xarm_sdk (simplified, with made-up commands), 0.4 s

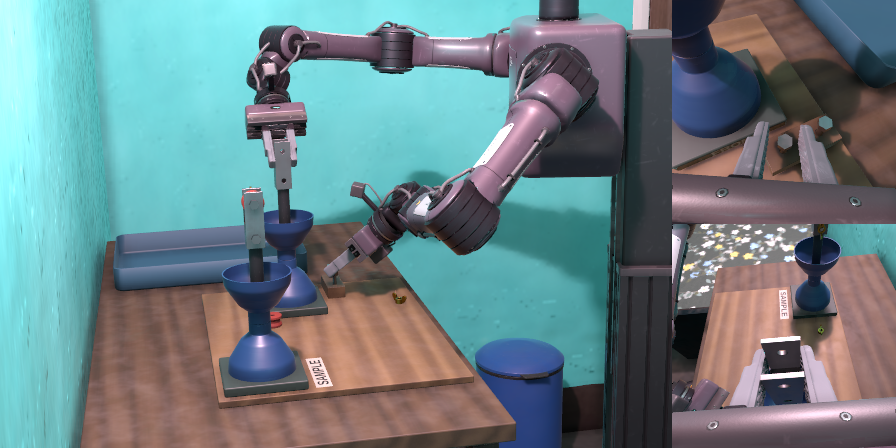R 555 106 297, -22 76 -61, 96 27 0, 28. L 475 33 69, 74 -19 -64, -25 -97 0, 27. Base. Camera 259 1987 683, 10 -96 -26, -99 -10 -3
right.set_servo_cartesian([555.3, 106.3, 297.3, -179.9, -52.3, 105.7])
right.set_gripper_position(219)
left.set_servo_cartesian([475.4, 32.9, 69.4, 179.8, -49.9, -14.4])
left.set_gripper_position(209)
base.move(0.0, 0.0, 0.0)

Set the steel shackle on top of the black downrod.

right.set_servo_cartesian([555.9, 106.2, 293.2, -179.8, -52.3, 105.6])
right.set_gripper_position(132)
left.set_servo_cartesian([475.8, 33.0, 69.0, 179.8, -49.9, -14.5])
base.move(0.1, -0.1, 0.0)
